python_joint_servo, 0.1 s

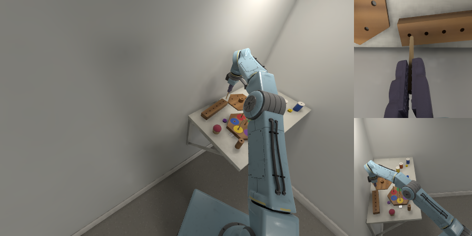R joints -14 63 15 33 -43 98 -79, 741 217 146, 5 3 -100, -95 32 -3, 5. Torso joints 521. Base. Camera 10 218 655, 59 28 -76, 43 -90 0
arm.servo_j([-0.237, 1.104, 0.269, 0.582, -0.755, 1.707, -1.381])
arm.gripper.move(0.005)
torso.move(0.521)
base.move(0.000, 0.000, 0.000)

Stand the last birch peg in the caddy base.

arm.servo_j([-0.193, 0.968, 0.277, 0.829, -0.700, 1.580, -1.206])
arm.gripper.move(0.000)
